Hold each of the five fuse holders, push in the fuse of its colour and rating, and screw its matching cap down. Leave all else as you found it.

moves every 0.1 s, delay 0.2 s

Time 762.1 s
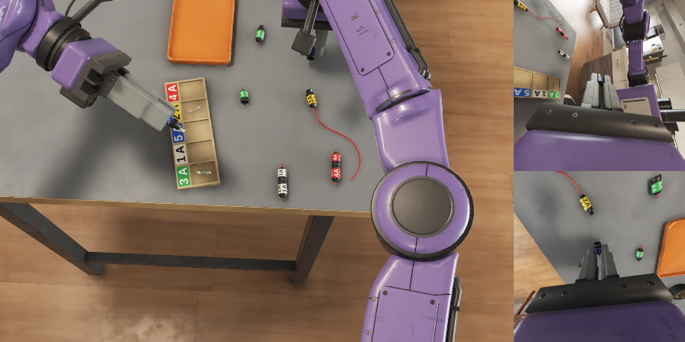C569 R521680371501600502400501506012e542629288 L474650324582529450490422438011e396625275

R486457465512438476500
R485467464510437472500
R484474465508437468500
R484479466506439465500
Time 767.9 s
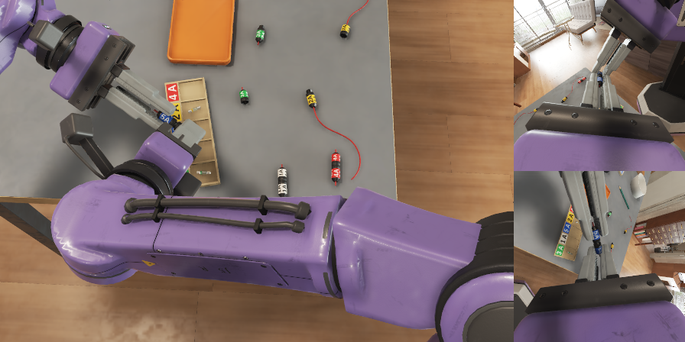C569 R480653321522567571555431547011e542586261 L473650324581528449443555439011e395629276

R498500499472489519500 L501500499564524460500e500511501
R498500499472489518500 L501500499565524460500
R499500499471489518500 L501499499565524459500
R499500499471489518500 L501500499564524459500
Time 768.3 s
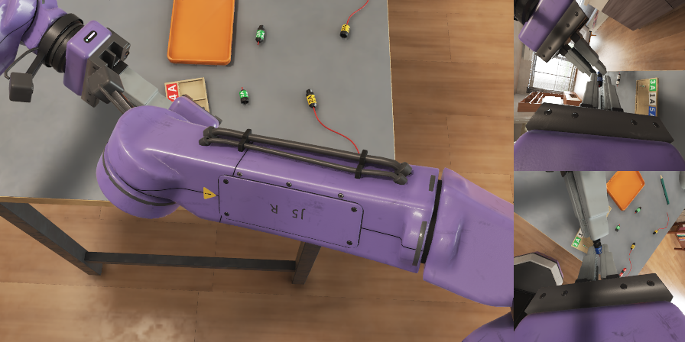C569 R480654321500588548559461571011e557596264 L474650325580529448470595507011e395632276

R499499499471490519500 L501500499564524459500
R498500499471490519500 L501500498564524460500
R498499499472490519500 L500500499564524460500
R498499499472490518500 L500500498564524460500
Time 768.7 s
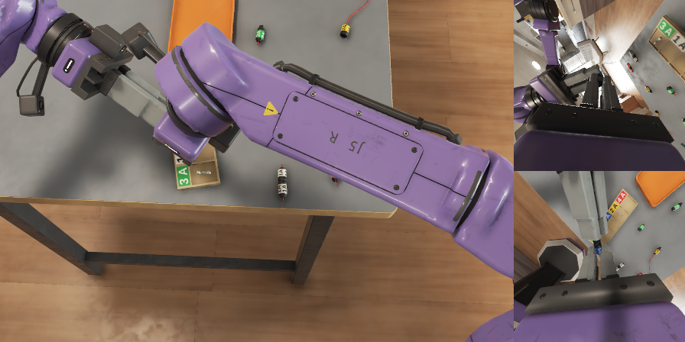C569 R480654321478596517554498584011e563605267 L474650324580530449519568570011e394635277

R499499499472490518500 L500500499564524460500
R499499499471490518500 L500500499564524459500e496515500
R499499499471490518500 L500500499564524459500
R499499500471490518500 L500500499564524459500
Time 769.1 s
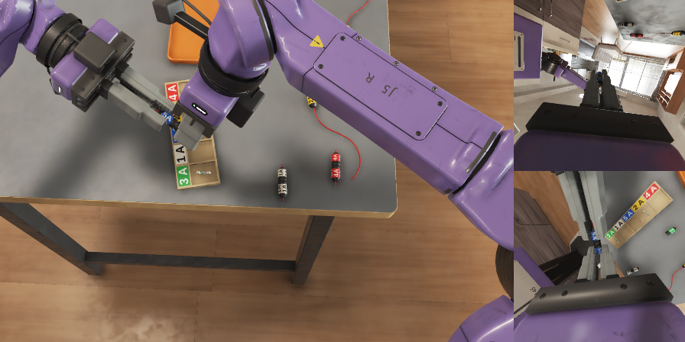C569 R480653320461591488543530585011e563612271 L474650324581531450552504585011e393638277

R499500500472490518500 L500501499564523459500
R499500500472490518500 L500501499564523459500
R499499499472490518500 L500500499564524459500
R499499500472490518500 L500500499564524459500e504517500
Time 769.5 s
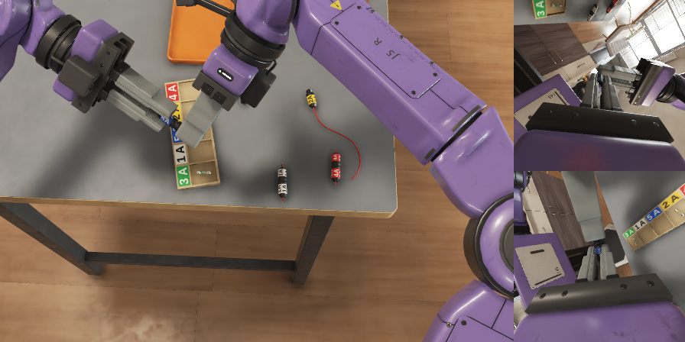C569 R479653320447570452521566572011e559618278 L474650324581531451552423538011e392642277

R499499500472491518500 L500500499563524460500
R500499500474491516500 L500500499557522463500
R500499500476492514500 L500500499551520467500
R500499500480493512500 L500500499544517472500e511518498
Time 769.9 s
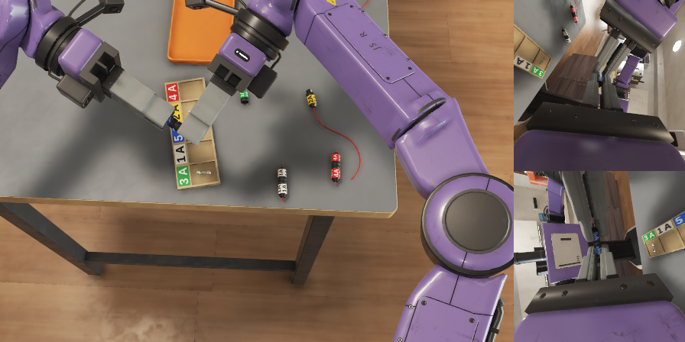C569 R479653320442540429499587549011e551627284 L474650324582530451513407465011e392647277

R500499500486496508500 L500500499530511480500
hold
hold
R500500500499500500500
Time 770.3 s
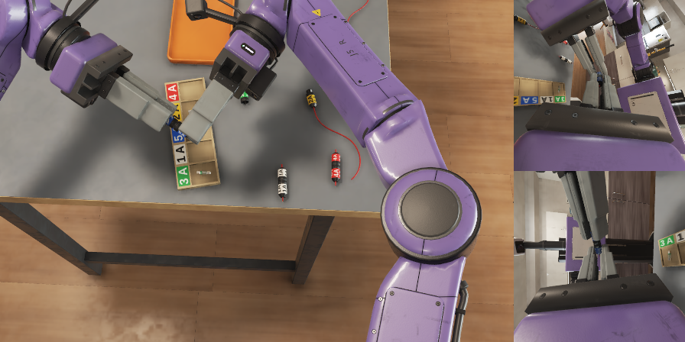C569 R479653320444516418484594530011e544634288 L474650324582529451480433428011e395652277

hold
hold
L500500499500501500510
L500500499500501500508
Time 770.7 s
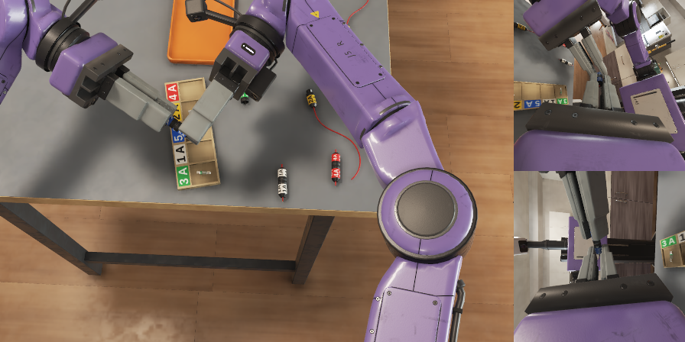C569 R479653320445515418484595528011e544635288 L474650324582528451478435427011e396653276

hold
L500500500489496507500
L500500500472489518500
L500499500455483529500
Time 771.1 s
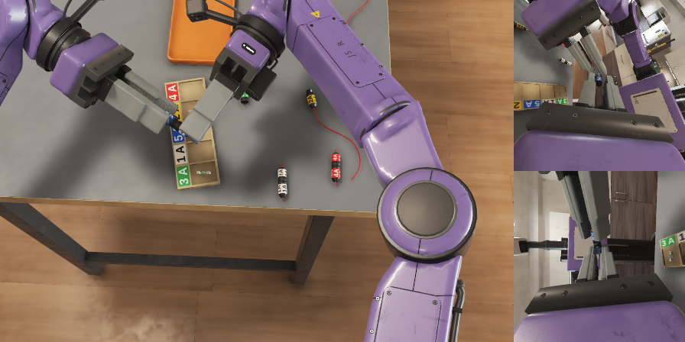C569 R479653320444515418484595528011e544635288 L474650324582528450478435427019e396653276

L500499500446480534500
L500500500442479536500
L500500500442479537500e496488500
L499500500441479537500
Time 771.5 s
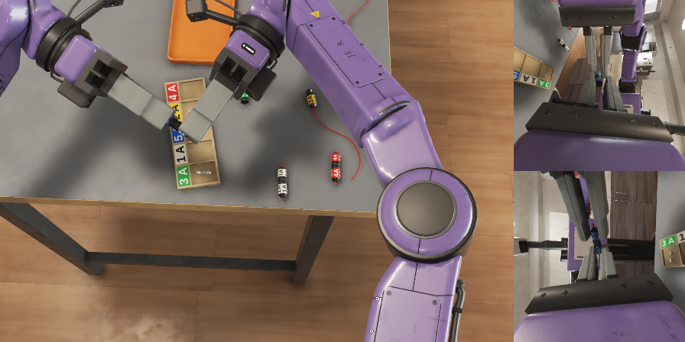C569 R479653320445515418484595528011e544635288 L474650324582529451510408463019e394650277

L499500500441479537500
L500499500441478537500
L500499500441479538500
L500499500441479538500
